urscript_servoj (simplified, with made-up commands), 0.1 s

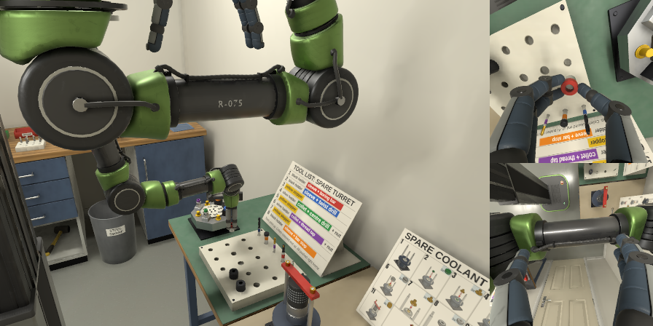R joints 0 79 130 0 111 0, 257 -223 1616, 0 0 -100, 100 0 0, 126, tips 0 -75 146, 12 74 147, -12 74 147. L joints 3 4 87 -36 -74 -112, 518 302 926, -1 -1 -100, 41 91 -1, 17, tips 0 17 145, 12 -18 147, -12 -17 147. Torso joints 812. Base. Camera 85 -691 1639, 41 83 -39, 90 -44 0
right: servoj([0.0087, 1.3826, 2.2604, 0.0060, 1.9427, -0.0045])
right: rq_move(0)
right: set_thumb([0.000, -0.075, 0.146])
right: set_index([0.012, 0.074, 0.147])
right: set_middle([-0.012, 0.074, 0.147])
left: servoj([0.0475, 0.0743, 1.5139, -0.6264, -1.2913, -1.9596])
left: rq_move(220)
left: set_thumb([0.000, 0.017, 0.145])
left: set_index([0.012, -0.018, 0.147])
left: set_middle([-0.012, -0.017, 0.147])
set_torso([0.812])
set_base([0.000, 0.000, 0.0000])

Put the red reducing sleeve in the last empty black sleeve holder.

left: servoj([0.1905, 0.1462, 1.4755, -0.5797, -1.2399, -2.1048])
left: rq_move(250)
left: set_thumb([0.000, 0.010, 0.143])
left: set_index([0.012, -0.012, 0.145])
left: set_middle([-0.012, -0.010, 0.145])
